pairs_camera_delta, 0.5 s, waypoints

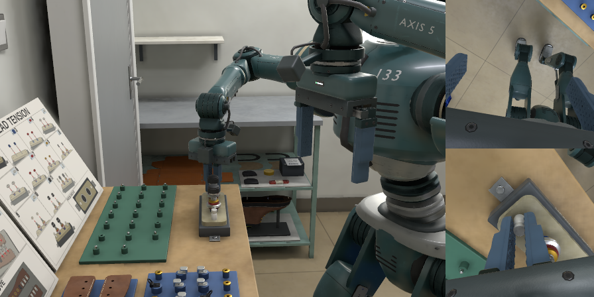R -25 98 1257, 1 96 29, 89 13 -45, 12. L 147 15 681, 1 95 30, -44 -26 86, 110. Base. Camera 518, -1 -96 -30

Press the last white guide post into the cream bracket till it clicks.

R: position x=+0 y=-1 z=-1 grip=+15 | L: position x=+0 y=+0 z=+0 | base forward=+0 left=+0 turn_left=+0.0
